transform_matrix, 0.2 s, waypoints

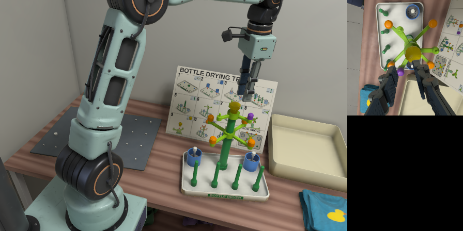R 423 -301 356, 0 -1 -100, 90 44 -1, 30. Base. Camera -325 -262 747, 80 19 -57, 27 -96 5
matrix: -0.444 0.896 -0.004 0.423 0.896 0.444 -0.006 -0.301 -0.004 -0.006 -1.000 0.356; gripper: 0.030
base: 0.000 0.000 0.000

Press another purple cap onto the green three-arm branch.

matrix: -0.572 0.820 -0.012 0.429 0.820 0.572 -0.005 -0.249 0.003 -0.012 -1.000 0.360
